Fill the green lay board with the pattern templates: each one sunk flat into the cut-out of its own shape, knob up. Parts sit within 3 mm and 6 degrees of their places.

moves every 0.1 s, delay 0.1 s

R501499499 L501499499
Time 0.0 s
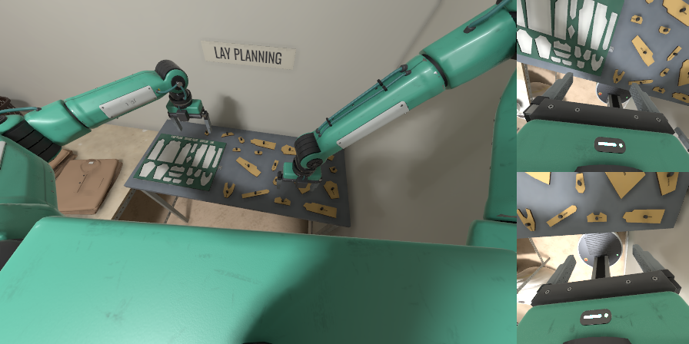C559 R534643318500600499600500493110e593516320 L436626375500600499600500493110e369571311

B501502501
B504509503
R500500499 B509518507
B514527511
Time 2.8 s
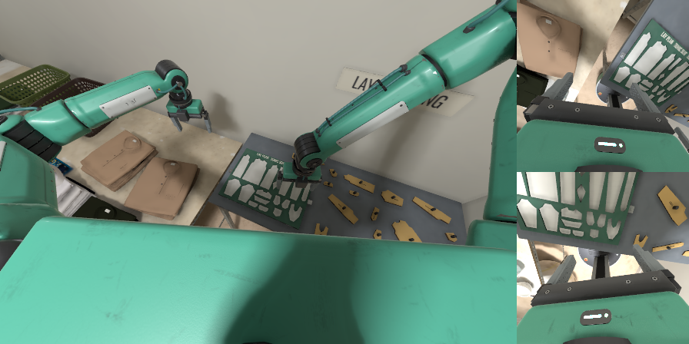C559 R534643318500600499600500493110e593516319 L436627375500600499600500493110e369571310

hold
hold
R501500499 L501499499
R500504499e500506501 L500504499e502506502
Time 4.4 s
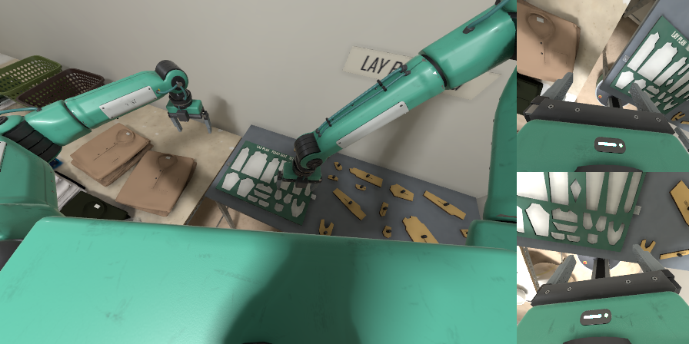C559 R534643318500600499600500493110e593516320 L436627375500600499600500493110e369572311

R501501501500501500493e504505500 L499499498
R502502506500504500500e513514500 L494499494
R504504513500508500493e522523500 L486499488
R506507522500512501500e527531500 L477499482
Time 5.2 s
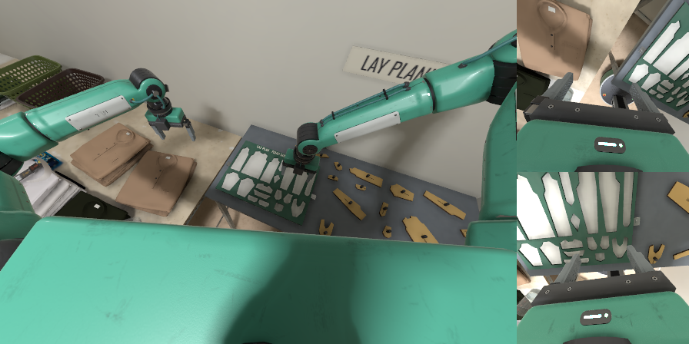C559 R539650340500600499589499455082e611540319 L415626360500600500600500493110e354568293

R512516544501524500493 L459499469
R511516544501523500500 L463498473
R510516543501523501493 L471499478
R510517544501524501500 L480500484
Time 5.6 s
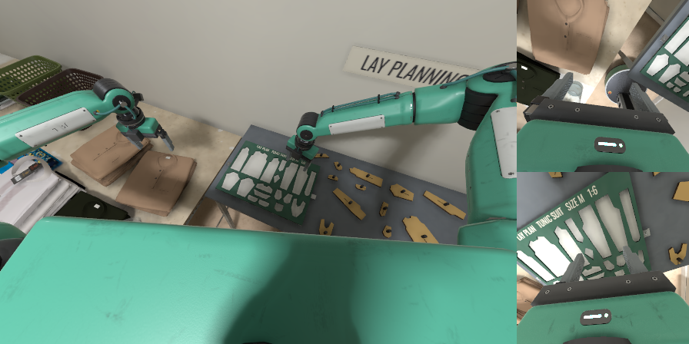C559 R543657357500600499571499430068e611551320 L401626350500600500600500493110e345563276

R510518545501524500493e484517508 L489499490
R511519544501523500500e481518509
R511519544501523500493e480522508
R510519543501523500500e477525508 L501499499
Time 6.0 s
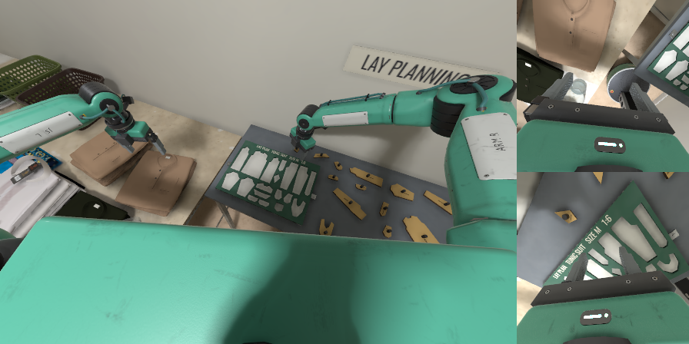C559 R548665376500600499542499409054e604560323 L398626348500600499600500493110e344562273

R509518541501522500493e473524508
R509518536501520500500
R507516529501516500493
R504513520501511500500
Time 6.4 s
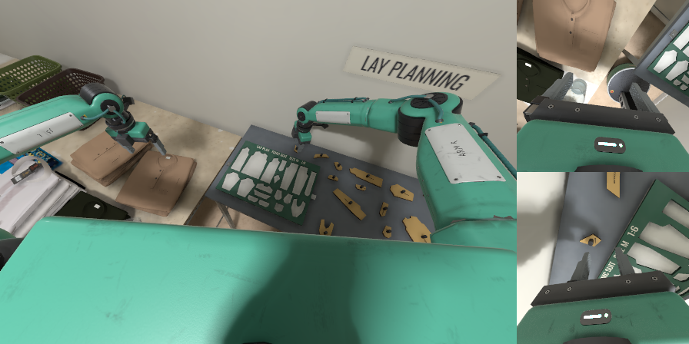C559 R552675394500600499511499401040e594571325 L398627347500600499600500493110e344562272

R503508512501506500500
R501503504501503500500
hold
hold
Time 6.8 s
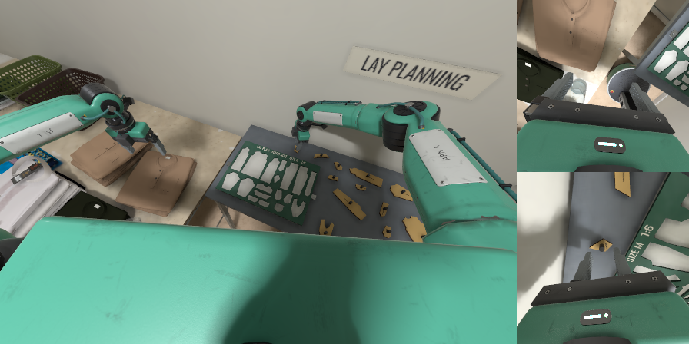C559 R552677396500600499507499400040e591574325 L398627347500600499600500493110e344562272

hold
R501499499
hold
L501498498
R501498498
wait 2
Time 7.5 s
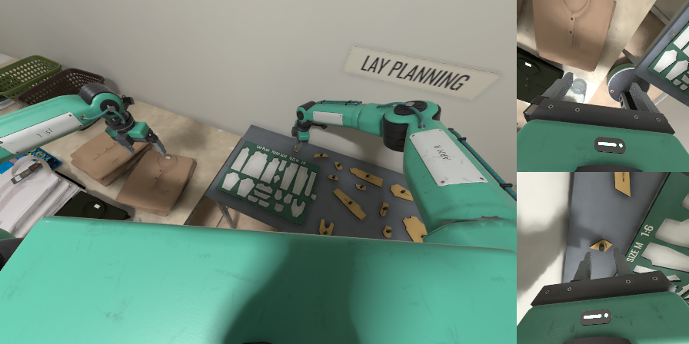C559 R552676396500600500507500400040e591573326 L398627347500600499600500493110e343562272

hold
R502506499
R503512500
R503513500
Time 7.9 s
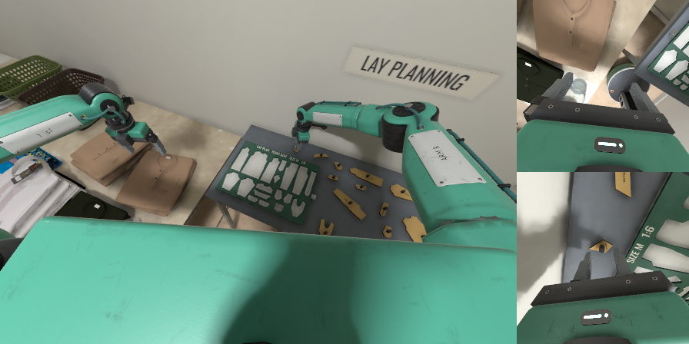C559 R553679396500600500507500400040e590576325 L398627347500600499600500493110e343562272

R501511499
R501509498
R501505499
R501502499
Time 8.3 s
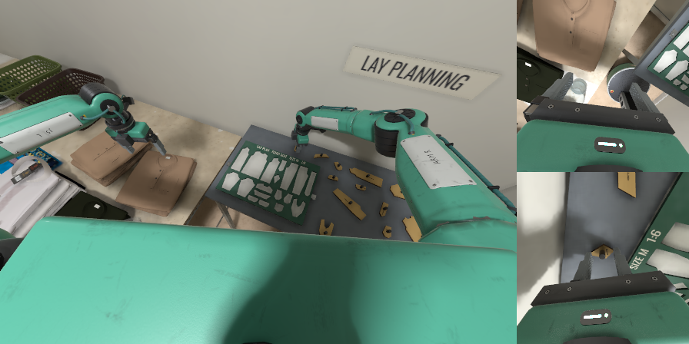C559 R553683396500600500507500400040e588579325 L398627347500600499600500493110e343562272

hold
hold
R501499499501500500460
hold
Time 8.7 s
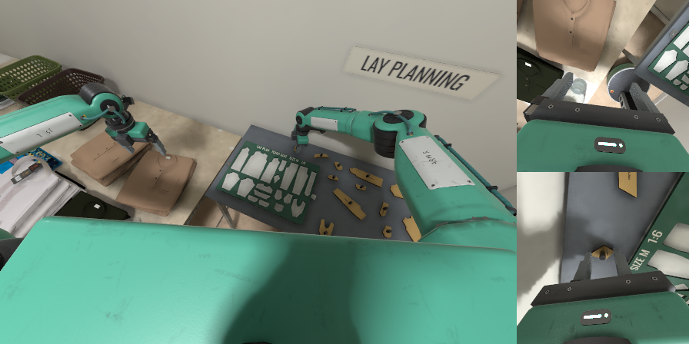C559 R553684396500600500507500400040e588579325 L398627347500600499600500493110e343562272

R501499498500500500500
hold
hold
hold
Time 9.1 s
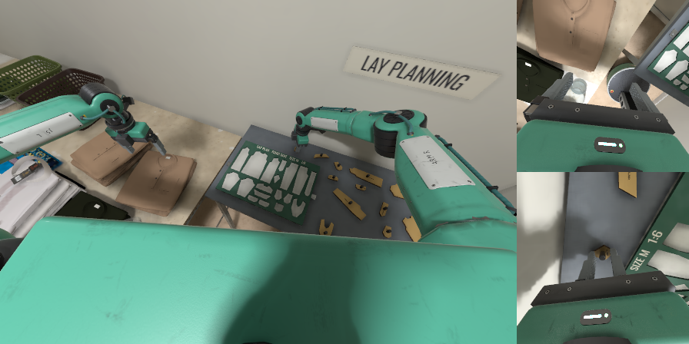C559 R553684396500600500507500400011e588579325 L398627347500600499600500493110e343562272

hold
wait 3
R501488499
R501478498500499500500e505484503
R500475496500495500500
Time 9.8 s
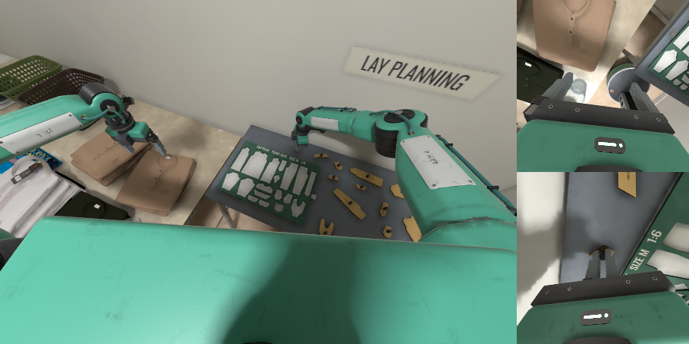C559 R553681396500600500507500400010e590575325 L398627347500600499600500493110e344562272

R497478493500491500500
R494483489500484500500
R492488485500477500500
R489493481500471500500e505493500
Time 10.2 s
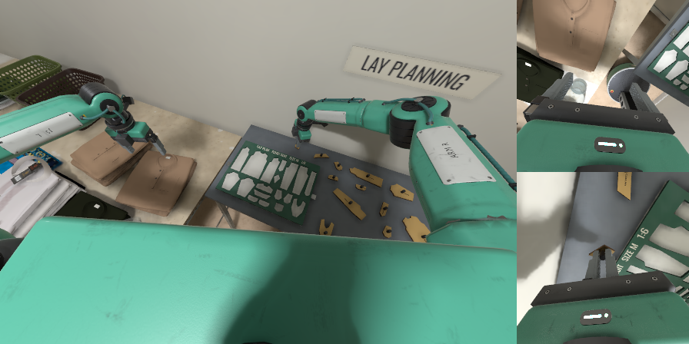C559 R550672392500600500531500405010e595569325 L398626347500600499600500493110e343562272

R488496479500467500500e504494500
R487498478500465500500e504497499
R487499478500465500500e503499499
R487498478500466500500e501498500
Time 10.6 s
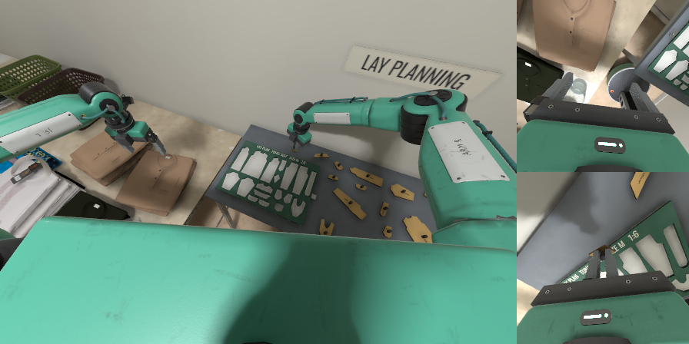C559 R545671384500600500569500428010e598566325 L398626347500600499600500493110e343562272

R488498478500466500500e501497500
R488499478500465500500e499498501
R487499478500465500500
R487499478500465499500
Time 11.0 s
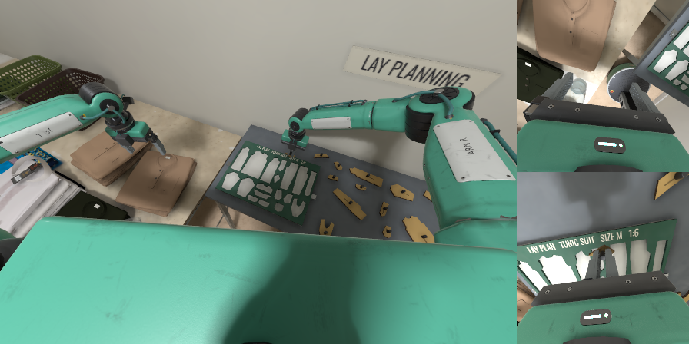C559 R538671374500600501598501479010e599564324 L398626347500600499600500493110e343562272

R487500478500466499500
R487500478500466500500e496499502
R487500478499465500500e495497502
R487500478500465500500e495498502
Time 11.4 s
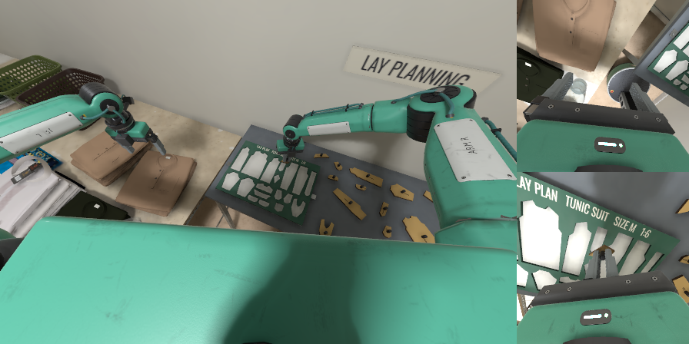C559 R533671366500600500597500524010e598563325 L398626347500600499600500493110e343562273

R487500478500465500500e495498502
R488501478500465500500e494501502
R488501479500466500500e494500502 L502498499
R488504480500470500500e491502503
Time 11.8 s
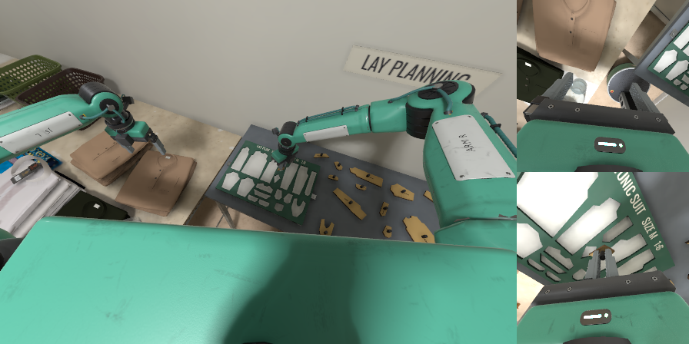C559 R527672357500600500571500570010e596562326 L398626347500600499600500493110e344562273

R490507483500474500500e490505503
R493510488500481500500
R497513492500489500500
R499512496500495500500
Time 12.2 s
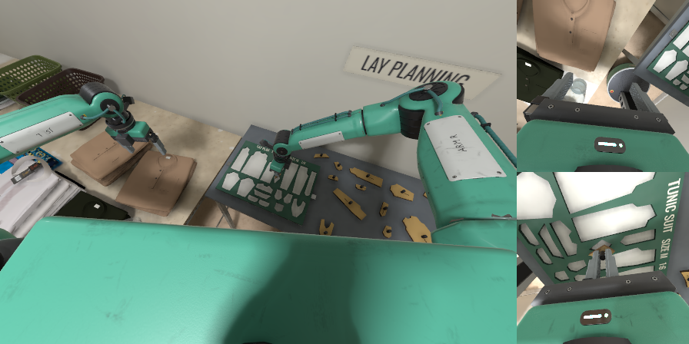C559 R523675351500600500543500590010e593565327 L398626347500600499600500493110e344562273

R500509498
R501504499
hold
hold
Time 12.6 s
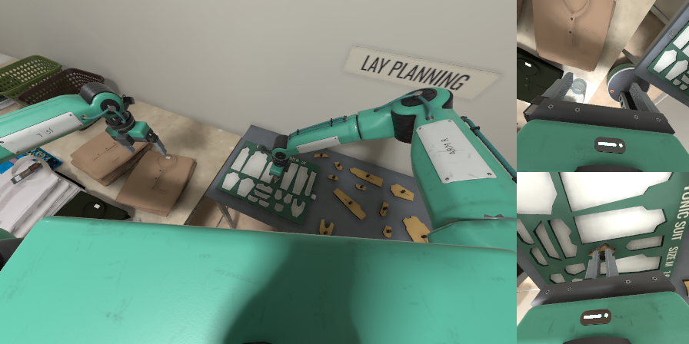C559 R523679350500600500541500591010e592567327 L398626347500600499600500493110e344562273

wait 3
R502501499500499500500
R503503499
R502504499
R501504499
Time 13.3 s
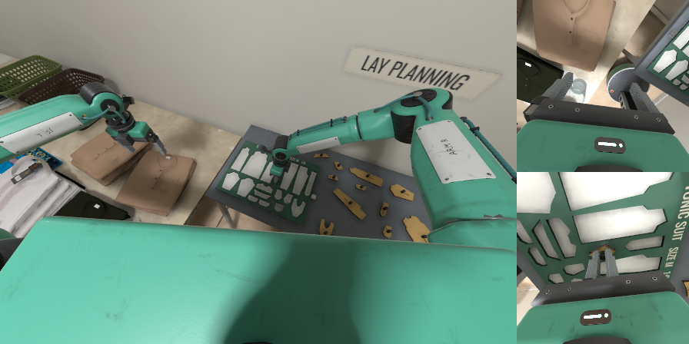C559 R523680350500600499540501592010e592567326 L398626347500600499600500493110e344562273

R501505499
R501504499
R501502499
hold
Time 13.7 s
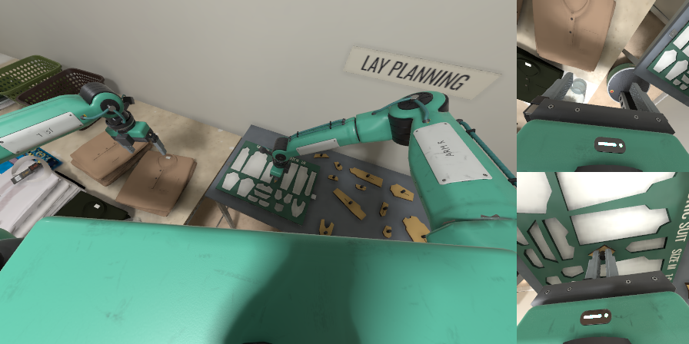C559 R523682351500600499540501592010e592569326 L398626347500600499600500493110e344562273

hold
R501500499500500500518
hold
hold
hold
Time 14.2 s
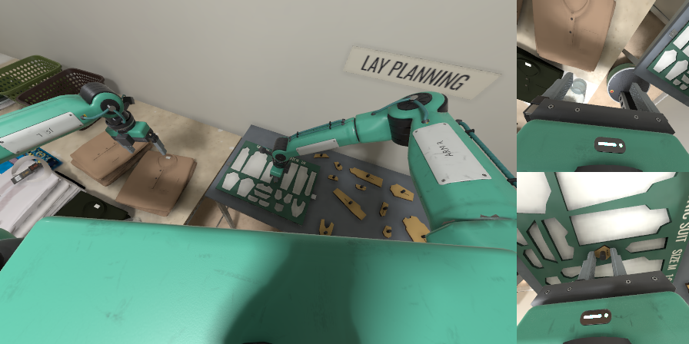C559 R523682351500600499540501592028e592569326 L398626347500600499600500493110e344562273

hold
hold
R500491499
R501483499
R507481502e507485500
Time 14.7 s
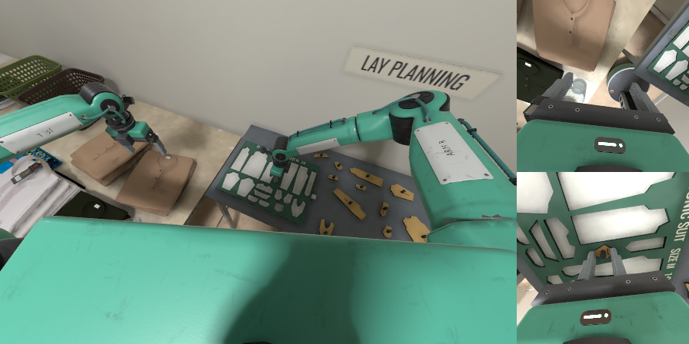C559 R523679351500600499540501592028e593567326 L398626347500600499600500493110e344562273

R514484506
R522489512
R532493517500500500503
R540495521
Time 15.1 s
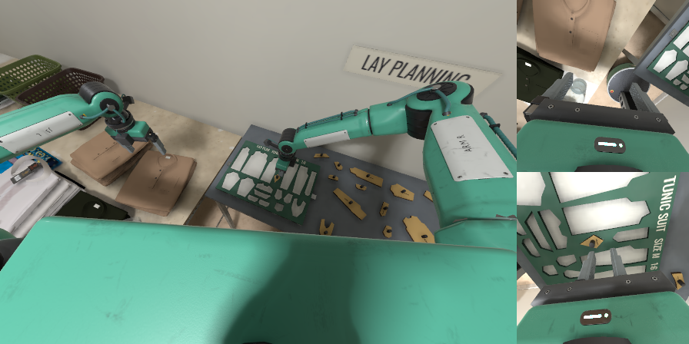C559 R535673357500600499540501592031e600562324 L398626347500600499600500493110e344562273

R545496524e523497490
R547498525501500500500e520497491
R547498525501500500504
R546499525
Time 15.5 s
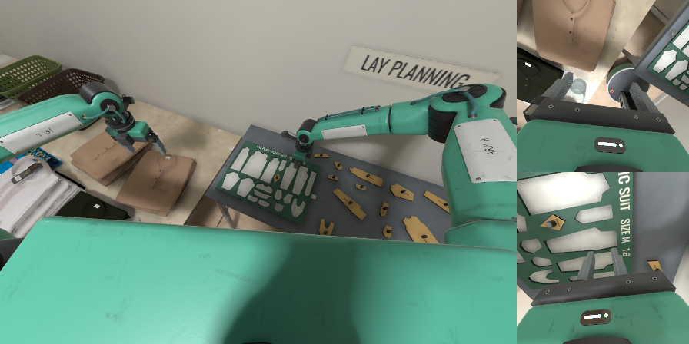C559 R552672367500600500540500592035e609561320 L398626347500600499600500493110e343562273

R547500525
R548502525e510506493
R546502525501500500503
R541504522
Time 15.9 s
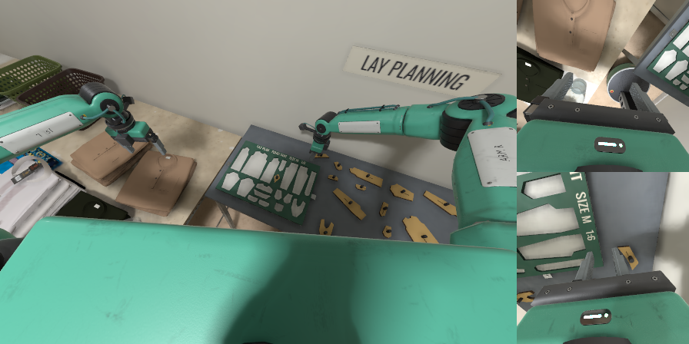C559 R572674378499600500540500592038e615564316 L398627347500600500600500493110e343562273

R535506518
R525505514
R515506508
R508504503
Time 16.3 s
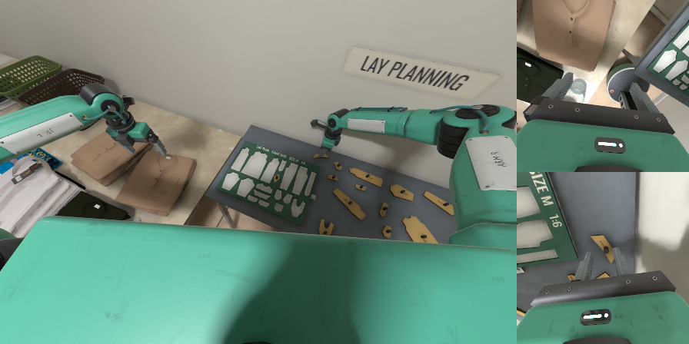C559 R583677385499600500540500592038e616569315 L398627347500600499600500493110e343562273

hold
hold
hold
hold
R500505499
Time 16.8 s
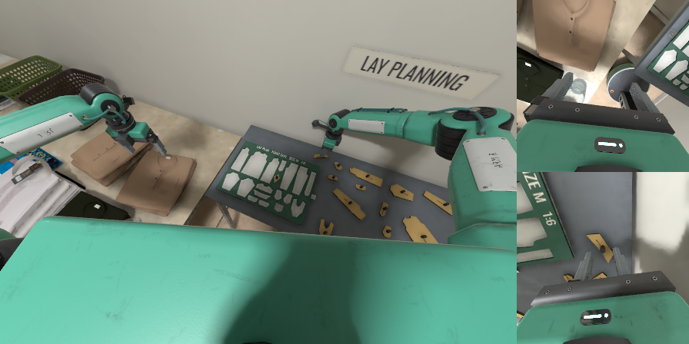C559 R584678385500600500540500592038e616569315 L398627347500600499600500493110e343562273

R500510498
R500512498
R500511499e491508505
R500509499
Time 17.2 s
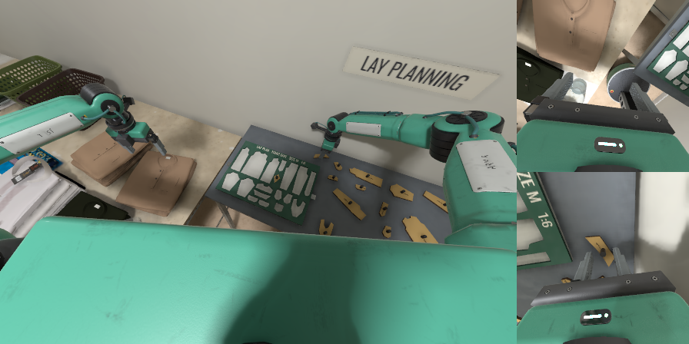C559 R583682385500600500540500592038e614572316 L398626347500600499600500493110e343562273

R500504499
R501502498
hold
R501499499
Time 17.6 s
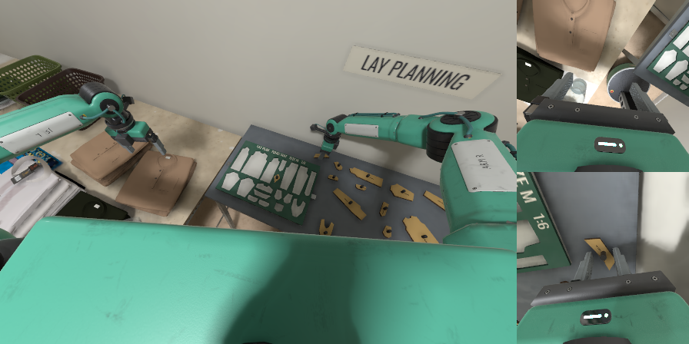C559 R584684385500600500540500592038e613573316 L398626347500600499600500493110e343562273

R500499499500500500462
R500499499
hold
hold
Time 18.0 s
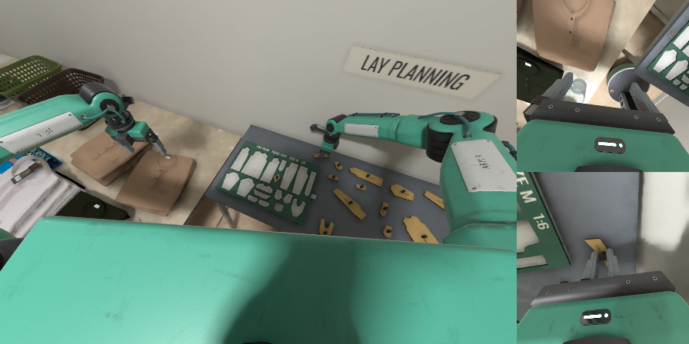C559 R583684385500600500540500592011e613573316 L398626347500600499600500493110e343562273

hold
hold
R501488499
R500477498
R496474495500496500500
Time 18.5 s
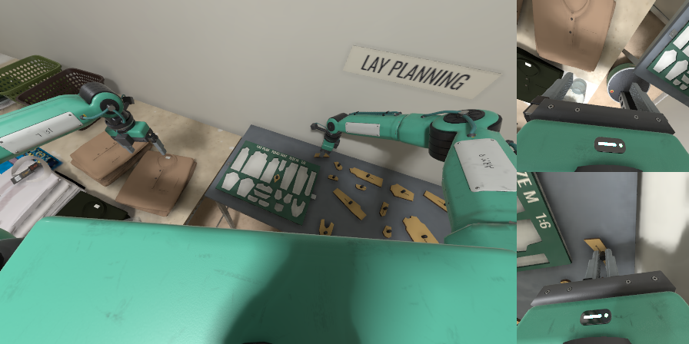C559 R583679385500600501540500592011e615570315 L398626347500600499600500493110e343562272

R491478491500490500500
R483483487500483500500
R477488482500477500500e499490503
R471493477500471499500e496490504
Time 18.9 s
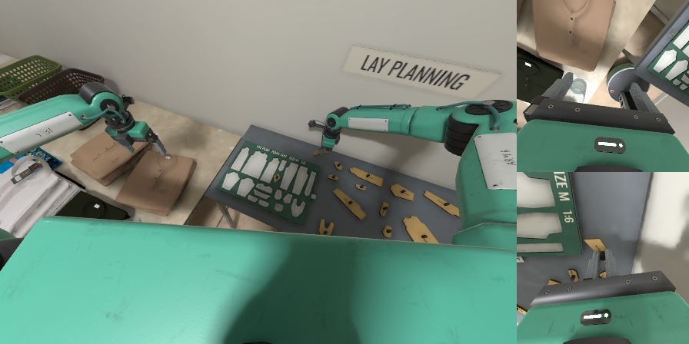C559 R576672380500600501517500599011e618563315 L398626347500600499600500493110e343562273

R466495475500466500500e494494505
R464497473500464500500e492497506
R464498473500464500500e491498506
R464498473499465500500e490498506
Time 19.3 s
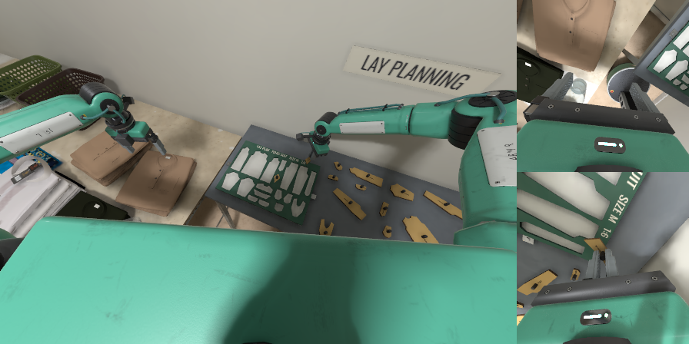C559 R561670369500600501464499593011e616560316 L398626347500600499600500493110e343562273

R464498473499465500500e488499507
R465499473500465500500e485498509
R464499473500465500500
R465499473500465500500
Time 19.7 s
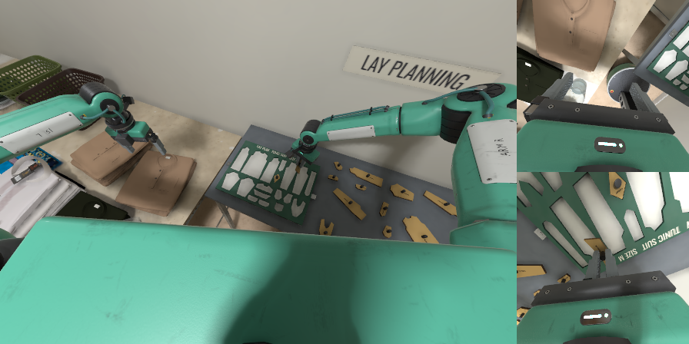C559 R545670358500600500422500562011e610559320 L398626347500600499600500493110e343562273

R464499473500464500500
R465501473500464500500e476500511
R465501473500465500500e472499512
R464501473499465500500
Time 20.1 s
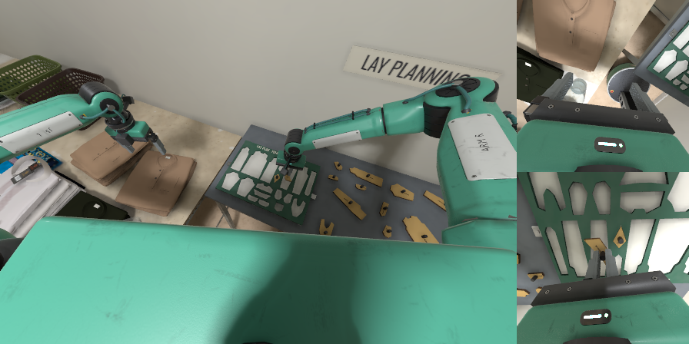C559 R527670345500600500400500506011e600559325 L398626348500600499600500493110e343562273

R465502473499465500500
R465501473500465501500
R466502473500466501500e467502509
R469505476500469500500
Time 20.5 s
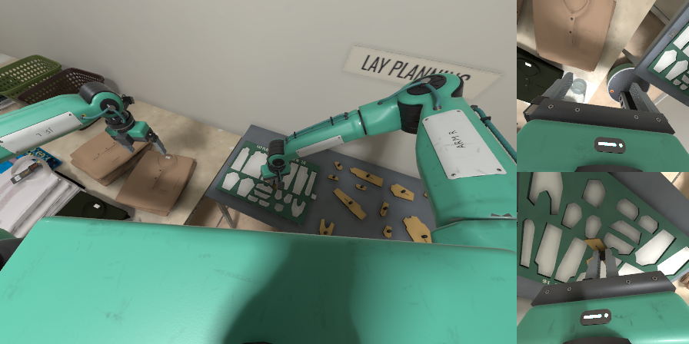C559 R512671334500600499411500455011e587560329 L398626347500600499600500493110e344562273

R474508480500474500500
R482511485500481500500
R489513491500488500500
R495512495
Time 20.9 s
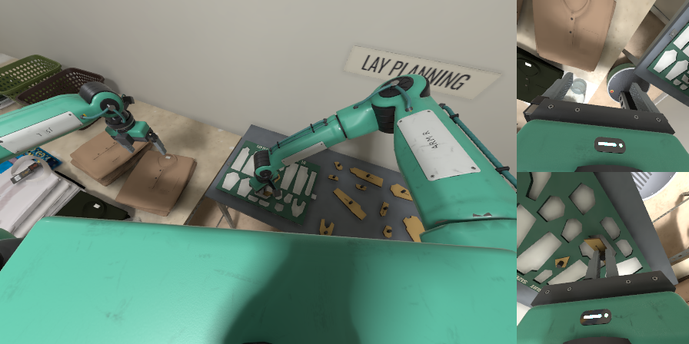C559 R505676329501600499424500435011e578563330 L398626348500600499600500493110e344562273

R499509498500499501500e500514498
R501505499e504511498
Re502505499
hold
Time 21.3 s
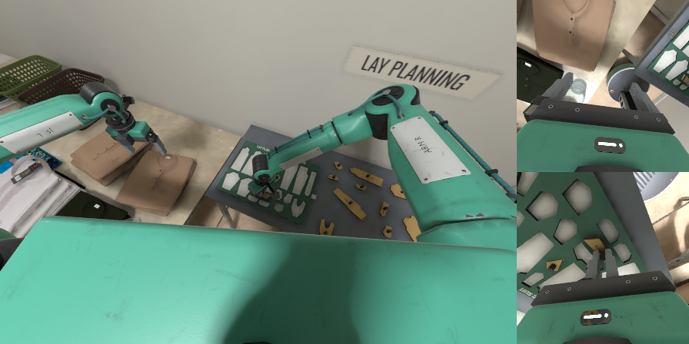C559 R504679329500600499425499434011e578567330 L398626347500600499600500493110e344562273

hold
hold
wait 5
R501501500500499500500
R501502501
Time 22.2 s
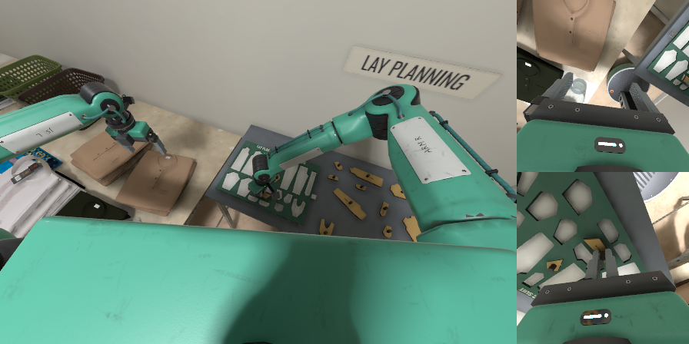C559 R504679329500600499425499434011e578567330 L398626348500600499600500493110e344562273

R501504500
R501504499
R501504499
R501504499
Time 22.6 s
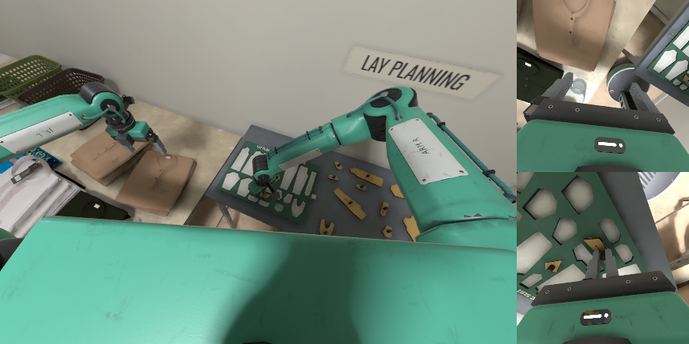C559 R505682329500600499426499433011e577569330 L398626348500600499600500493110e344562273

hold
R501500499
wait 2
R501500499500500500517
hold
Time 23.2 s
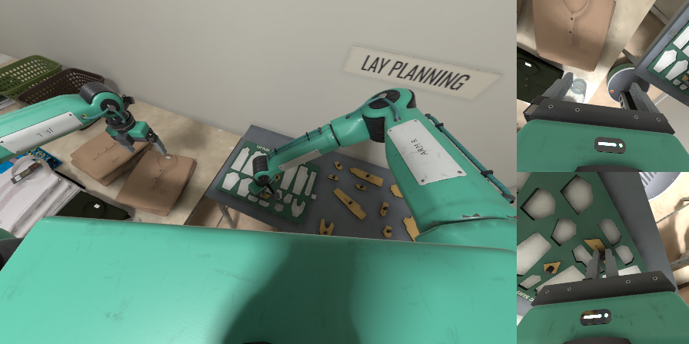C559 R505682329500600499426499433011e577569330 L398626348500600499600500493110e344562273

hold
hold
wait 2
R501490499
R502482499
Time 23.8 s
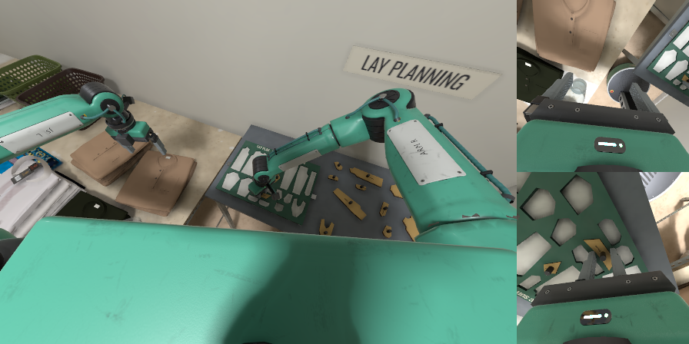C559 R505681329500600499426499433028e578568330 L398626347500600499600500493110e344562273

R507481500500504500500
R513485502500510500500
R522489505501517500500
R530493507500524500503
